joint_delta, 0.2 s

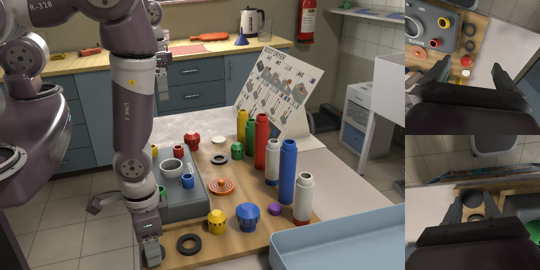R joints 5 35 37 117 0 -10 -10, 303 -210 38, 0 0 -100, -9 100 0, 48. L joints 5 13 20 113 0 35 0, 392 215 231, 0 0 -100, -8 100 0, 94. Torso joints 804. Base. Camera 333 -693 538, 17 87 -46, 97 -23 -7

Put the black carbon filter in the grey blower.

R499479494516501511500496 L500499500501500500500500
